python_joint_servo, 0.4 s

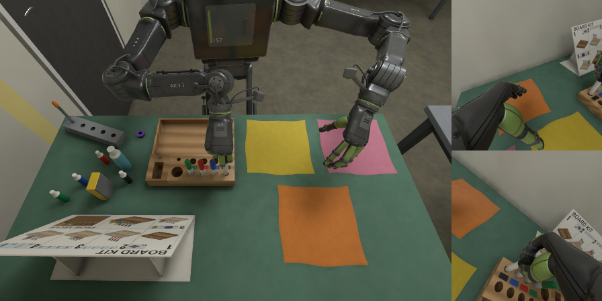R joints 81 23 -79 103 46 -93 78, 524 -34 166, 2 -1 -100, 100 -6 2, 9, tips 15 34 125, 24 56 125, 6 60 125, -10 43 56, -22 42 51. L joints 76 69 -69 102 -88 54 -147, 522 258 203, -5 -46 -89, -99 11 0, 96, tips 15 12 123, 21 -106 124, 4 -106 125, -13 -107 122, -28 -104 102. Torso joints 397. Base. Camera 858 -33 760, -51 0 -86, 4 100 -2
right.servo_j([1.419, 0.394, -1.371, 1.796, 0.799, -1.623, 1.362])
right.gripper.move(0.009)
right.move_thumb(0.015, 0.034, 0.125)
right.move_index(0.024, 0.056, 0.125)
right.move_middle(0.006, 0.060, 0.125)
right.move_ring(-0.010, 0.043, 0.056)
right.move_little(-0.022, 0.042, 0.051)
left.servo_j([1.322, 1.197, -1.207, 1.777, -1.543, 0.935, -2.559])
left.gripper.move(0.096)
left.move_thumb(0.015, 0.012, 0.123)
left.move_index(0.021, -0.106, 0.124)
left.move_middle(0.004, -0.106, 0.125)
left.move_ring(-0.013, -0.107, 0.122)
left.move_little(-0.028, -0.104, 0.102)
torso.move(0.397)
base.move(0.000, 0.000, 0.000)

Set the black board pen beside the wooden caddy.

right.servo_j([1.407, 0.394, -1.377, 1.799, 0.787, -1.619, 1.369])
right.gripper.move(0.000)
right.move_thumb(0.015, 0.048, 0.120)
right.move_index(0.023, 0.052, 0.124)
right.move_middle(0.005, 0.049, 0.120)
right.move_little(-0.021, 0.041, 0.051)
